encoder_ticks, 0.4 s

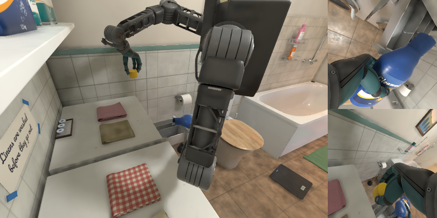R joints 110 11 -115 87 -74 109 -9, 494 -90 1175, 0 -1 -100, -23 -97 1, 42, tips 15 17 124, 22 71 125, 4 75 126, -12 70 122. L joints 3 25 -98 107 143 42 38, 93 -153 872, 29 -96 -5, -14 -10 99, 53, tips 14 -15 124, 21 -83 125, 4 -83 125, -13 -85 122. Torso joints 499. Base. Camera 66 667 1439, 25 -82 -52, -95 -30 3
3298,2174,739,3036,1201,3283,1945,42,15,17,124,22,71,125,4,75,126,-12,70,122,2085,2335,931,3264,3670,2523,2485,53,14,-15,124,21,-83,125,4,-83,125,-13,-85,122,499,0,0,2048

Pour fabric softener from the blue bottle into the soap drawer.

3298,2174,739,3036,1201,3283,1945,27,15,23,123,21,68,125,4,73,124,-13,67,121,2087,2337,931,3269,3681,2522,2484,38,18,-48,115,20,-60,122,4,-69,122,-12,-79,121,499,0,0,2048
